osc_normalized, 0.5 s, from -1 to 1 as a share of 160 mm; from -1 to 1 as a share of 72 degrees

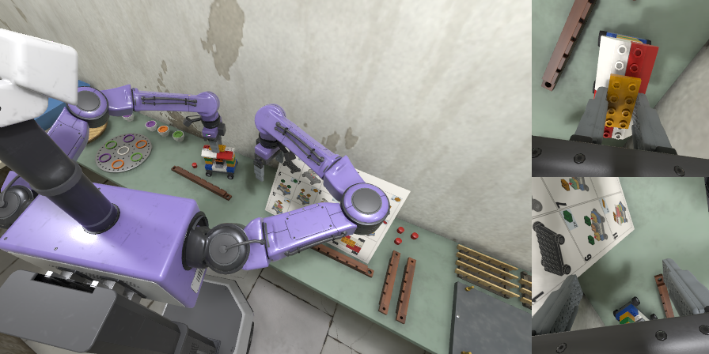R 419 -269 231, 0 0 -100, -87 49 0, 94. L 553 -27 154, 1 0 -100, 100 3 1, 31. Base. Camera -124 -362 896, 60 12 -79, 19 -98 0

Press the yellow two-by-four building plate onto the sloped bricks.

[0.000, 0.000, 0.000, 0.000, 0.000, 0.000, -1.00, -0.003, -0.002, -0.116, 0.003, -0.002, 0.000, 1.00, 0.000, 0.000, 0.000]
